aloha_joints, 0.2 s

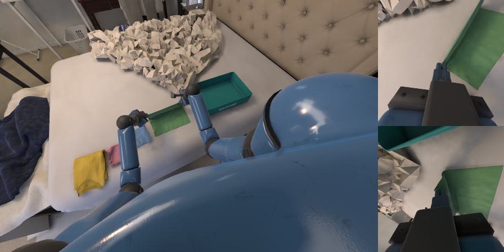R joints 7 14 99 9 -85 91, 614 -241 120, 48 11 -87, -87 13 -47, 2. L joints -15 13 96 15 -69 -61, 614 18 117, 54 -40 -75, -84 -35 -41, 2. Torso joints 585. Base. Camera 88 -29 809, 42 -21 -88, -45 -89 0
[-0.257, 0.220, 1.671, 0.267, -1.210, -1.057, 0.02, 0.115, 0.243, 1.735, 0.164, -1.487, 1.587, 0.02, 0.585, 0.000, 0.000, 0.000]

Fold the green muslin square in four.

[-0.270, 0.161, 1.719, 0.257, -1.183, -1.053, 0.05, 0.119, 0.180, 1.792, 0.162, -1.471, 1.579, 0.00, 0.585, 0.000, 0.000, 0.000]
